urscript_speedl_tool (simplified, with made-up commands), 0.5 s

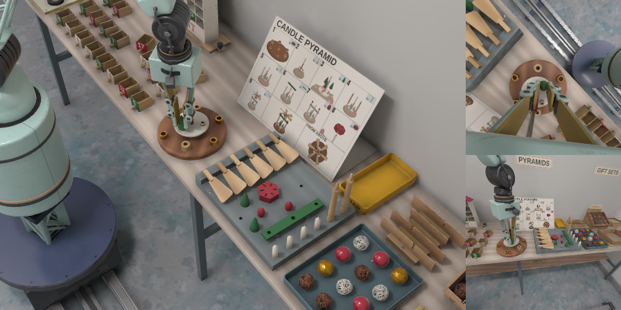R -155 1211 1196, 0 100 0, -96 0 28, 19. Base. Camera 1281, -1 75 66, 100 1 0

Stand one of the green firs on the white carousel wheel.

speedl(in_tool([0.000, 0.000, 0.000, 0.00, 0.00, 0.02]), a=5)
rq_move(212)
set_base([0.000, 0.000, 0.000])
